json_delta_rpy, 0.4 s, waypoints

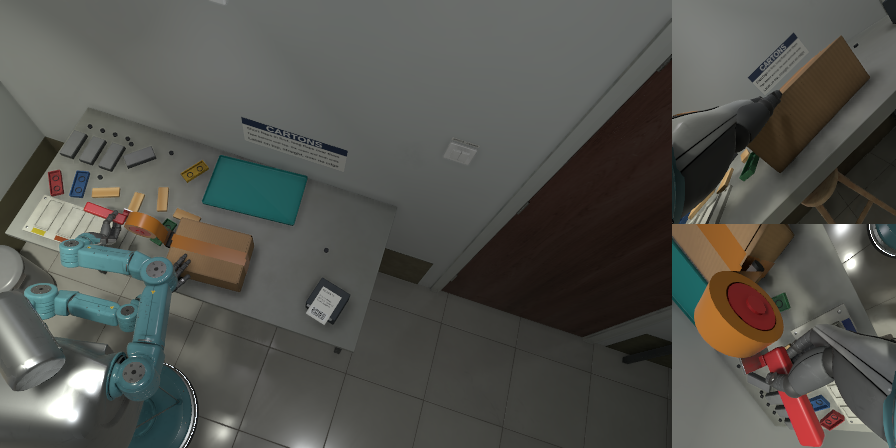R 599 35 184, 100 -3 -8, -9 -15 -98, 14, tips 23 34 123, 19 67 126, 4 60 125. L 430 -184 45, 41 -18 -89, -83 33 -45, 30, tips 56 -104 74, 27 -144 96, 4 -154 101. Base. Camera -28 -658 1758, 41 -3 -91, 11 -99 8

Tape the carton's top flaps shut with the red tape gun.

{"right": {"position": {"x": 1.2, "y": -1.7, "z": 0.0}, "rotation": {"roll": -0.9, "pitch": 0.1, "yaw": -0.1}, "grip": 0.01, "thumb": {"thumb_x": -15.0, "thumb_y": 20.0, "thumb_z": -9.0}, "index": {"index_x": 1.2, "index_y": -23.1, "index_z": -7.9}, "middle": {"middle_x": 0.0, "middle_y": -6.0, "middle_z": -3.0}}, "left": {"position": {"x": -2.2, "y": 2.2, "z": -13.7}, "rotation": {"roll": 1.9, "pitch": 3.3, "yaw": -0.2}, "grip": 0.16, "thumb": {"thumb_x": 0.1, "thumb_y": 0.1, "thumb_z": 0.0}, "index": {"index_x": 0.9, "index_y": 14.1, "index_z": 13.2}, "middle": {"middle_x": 0.0, "middle_y": 16.2, "middle_z": 14.4}}}
